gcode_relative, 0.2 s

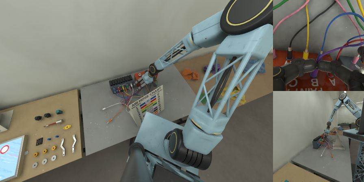R 478 352 88, 0 26 -96, -79 59 16, 0, tips 0 -16 159, 30 95 176, 0 7 160, -30 95 176. Camera -1 229 866, 42 19 -89, 40 -92 0

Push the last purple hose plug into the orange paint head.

G91 G1 X-0.2 Y-0.1 Z0.0
